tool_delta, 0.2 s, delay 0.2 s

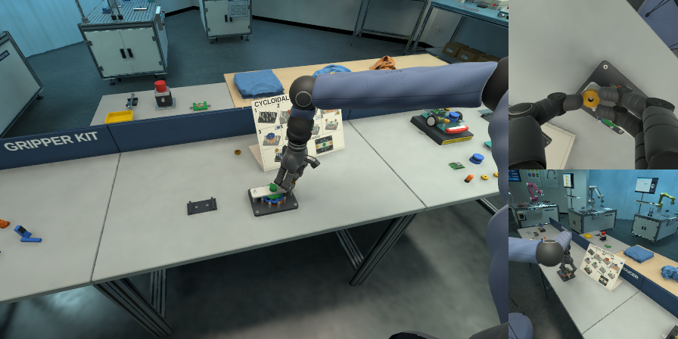R 134 672 612, -1 100 1, -66 0 -75, 19, tips 0 -26 159, 15 15 160, -15 14 161. Base. Head -13 44. Camera 752, 0 70 71, 100 0 0

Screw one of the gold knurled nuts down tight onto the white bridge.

R499498501500501593485t500509496i500493496m500494497 B500500500
